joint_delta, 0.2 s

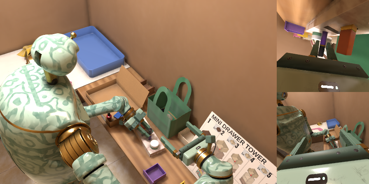R joints 32 64 -8 94 -63 110 -106, 401 -306 382, -11 99 -7, 99 11 0, 110. L joints 9 -4 -24 104 56 -71 -24, 442 -66 75, 40 -77 -50, 89 46 0, 24. Torso joints 347. Base. Camera -27 -767 1180, 36 62 -70, 88 -48 2

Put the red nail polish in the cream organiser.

R500500500501500500500500 L497507499523498484511500
